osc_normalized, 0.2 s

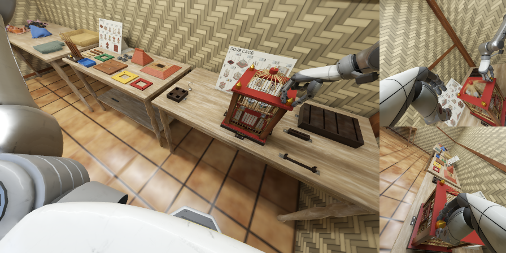R 611 -222 276, 0 -1 -100, 57 82 -1, 15, tips 16 35 134, 27 67 135, 6 66 135, -11 43 65. L 634 149 581, 22 -26 -94, -60 72 -34, 42, tips 14 -22 134, 25 -80 135, 7 -80 135, -11 -80 131. Base. Camera 128 24 584, 61 20 -77, 31 -95 0

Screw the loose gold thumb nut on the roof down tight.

[-0.003, 0.002, -0.002, 0.002, 0.000, -0.393, 0.99, 0.000, -0.012, 0.006, 0.000, 0.000, 0.000, 0.000, 0.000, 0.000, 0.000, 0.006, -0.007, 0.001, 0.003, -0.001, 0.000, 0.000, 0.000, 0.19, 0.000, 0.000, 0.000, 0.000, 0.000, 0.000, 0.000, 0.000, 0.000, 0.000, 0.000, 0.000, 0.000, 0.000, 0.000]
